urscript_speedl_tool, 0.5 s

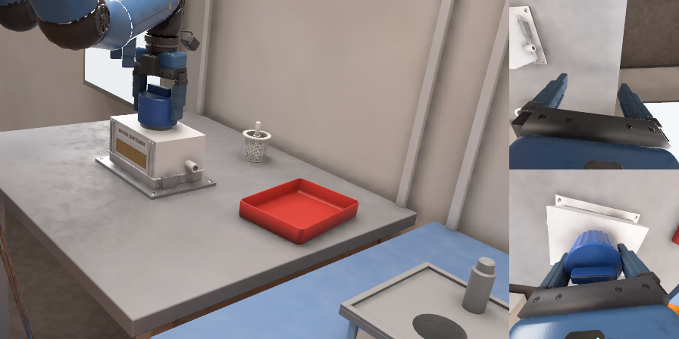R -163 317 1127, 0 100 0, 90 0 -44, 83. L -297 272 1390, 0 100 0, -48 0 88, 94. Base. Camera 461, 4 35 93, 99 -12 0

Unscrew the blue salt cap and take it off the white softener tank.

speedl(in_tool([0.001, 0.001, -0.074, 0.00, 0.00, 0.00]), a=5) # right
rq_move(65) # right
speedl(in_tool([0.000, 0.000, 0.000, 0.00, 0.00, 0.00]), a=5) # left
rq_move(0) # left
set_base([0.000, 0.000, 0.000])
